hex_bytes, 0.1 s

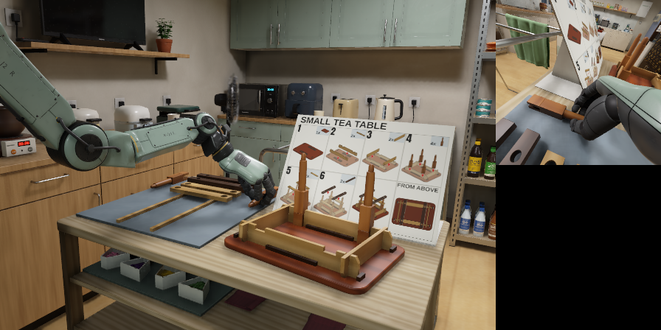R 38 350 1129, 19 91 36, 88 0 -48, 14, tips 20 42 147, 30 74 149, 8 75 149, -13 49 75. Base. Camera 381, 0 22 98, 100 -2 0

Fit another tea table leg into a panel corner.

7E37FB7F4800800800FFF80D8187FD7F67ED8038008008008008077E9800800800
